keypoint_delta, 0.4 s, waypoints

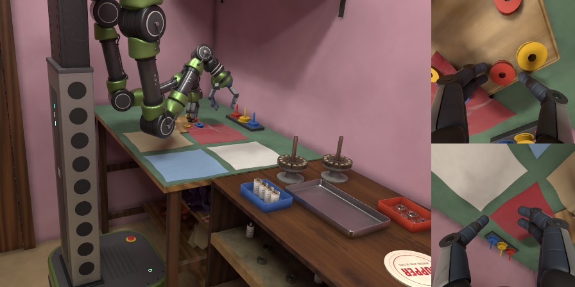R 65 462 1715, 17 98 12, -97 15 17, 49, tips 0 -34 145, 12 33 146, -12 33 146. L -75 618 2032, 0 100 0, 26 0 96, 52, tips 0 35 145, 12 -34 146, -12 -34 146. Base. Camera 1445, 2 35 94, 100 -6 0

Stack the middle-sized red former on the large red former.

R500500500504499499496501501t500500500i500501500m500501500 L500504500t500500500i500500500m500500500 B500500500
